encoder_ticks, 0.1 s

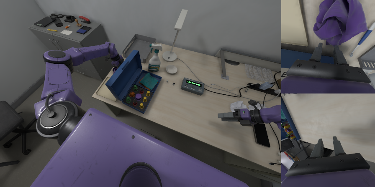R joints 60 81 104 95 92 87 -26, 447 -368 121, -5 53 -85, 8 -84 -53, 34. L joints 87 59 68 68 97 74 70, 558 404 66, 4 -31 -95, 100 4 3, 38. Torso joints 750. Base. Head 25 62. Camera 108 27 697, 43 20 -88, 42 -91 0
2732,2969,3235,3126,3096,3038,1750,34,3033,2722,2823,2825,3153,2893,2849,38,750,0,0,2048,2331,2753

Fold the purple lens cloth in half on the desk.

2732,2969,3235,3126,3096,3038,1750,34,3029,2734,2827,2844,3159,2872,2895,38,750,0,0,2048,2331,2753
